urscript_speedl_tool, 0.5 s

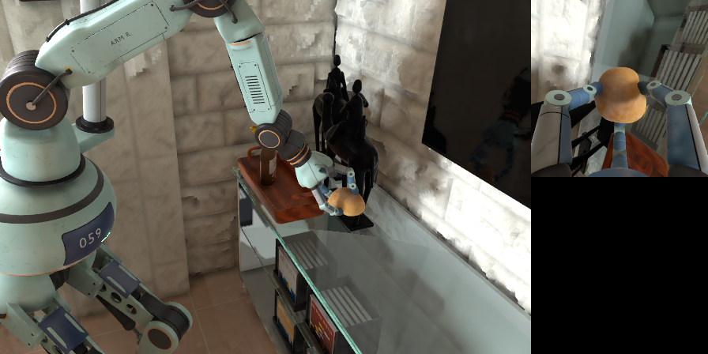R 190 590 989, 68 74 0, -74 68 -2, 55, tips 0 -35 147, 31 18 147, -31 18 147. Camera 1272, 0 47 88, 100 0 0

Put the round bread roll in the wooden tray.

speedl(in_tool([-0.191, 0.079, -0.087, -0.12, -0.16, -0.19]), a=5)
rq_move(163)
set_thumb([0.000, 0.000, 0.000])
set_index([0.000, 0.000, 0.000])
set_middle([0.000, 0.000, 0.000])
